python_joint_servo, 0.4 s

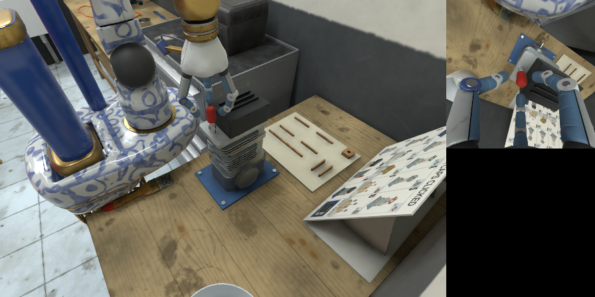R joints 93 -15 16 129 5 66 -79, 139 -248 303, 1 0 -100, 100 0 1, 46, tips 0 -32 146, 26 15 146, -26 15 146. Torso joints 578. Base. Camera -60 -624 622, 35 58 -73, 83 -56 -4
arm.servo_j([1.616, -0.270, 0.287, 2.248, 0.092, 1.153, -1.378])
arm.gripper.move(0.046)
arm.move_thumb(0.000, -0.032, 0.146)
arm.move_index(0.026, 0.015, 0.146)
arm.move_middle(-0.026, 0.015, 0.146)
torso.move(0.578)
base.move(0.000, 0.000, 0.000)

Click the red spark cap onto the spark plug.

arm.servo_j([1.640, -0.372, 0.269, 2.188, 0.109, 1.315, -1.419])
arm.gripper.move(0.074)
arm.move_thumb(0.000, -0.044, 0.147)
arm.move_index(0.039, 0.022, 0.147)
arm.move_middle(-0.039, 0.022, 0.146)
